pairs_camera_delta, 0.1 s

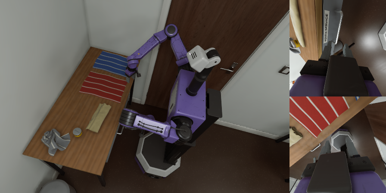R -116 -141 1404, -14 56 81, 64 -57 51, 51. L -111 237 1353, -70 29 65, 68 54 50, 40. Base. Camera 1365, 14 -56 -82

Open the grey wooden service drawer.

R: position x=+1 y=-10 z=+6 rotation rx=+0.1 ry=+1.3 rz=+1.0 | L: position x=+0 y=+0 z=+15 rotation rx=+0.3 ry=-1.5 rz=+1.1 | base forward=+0 left=+0 turn_left=+0.0
